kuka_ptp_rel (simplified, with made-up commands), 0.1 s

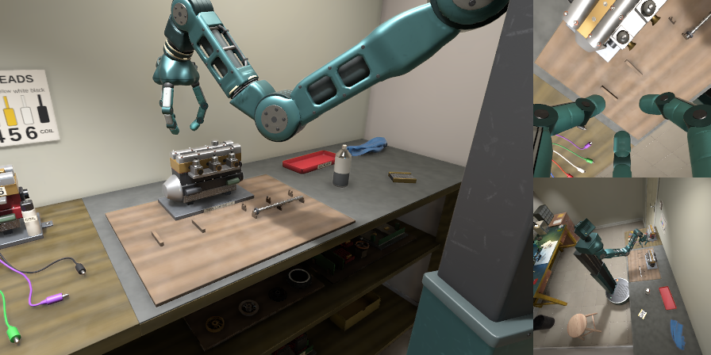R joints -52 48 93 -12 -103 -168, 427 406 271, -1 0 -100, -84 -55 1, 40, tips 0 -28 153, 25 14 153, -25 14 153. Torso joints 779. Base. Camera -350 424 443, 89 -26 -37, -28 -96 2

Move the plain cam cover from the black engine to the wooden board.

PTP_REL {A1 -0.07, A2 -0.01, A3 0.05, A4 -0.07, A5 -0.04, A6 0.02}
GRIP(40.7)
SET_base({forward 2.6, left 0.0, turn_left -2.47})
